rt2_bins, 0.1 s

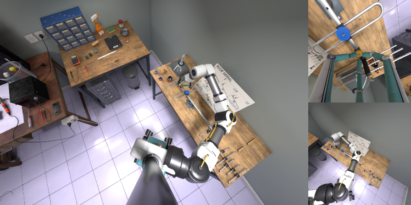R 669 -37 120, 16 20 -97, 16 96 22, 19, tips 0 -16 200, 14 8 199, -14 7 200. Base. Camera 72 14 1035, 33 13 -93, 36 -93 0

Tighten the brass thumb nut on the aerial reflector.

0 128 128 128 128 128 128 205 128 128 128 128 128 128 128 128 128 128 128 128
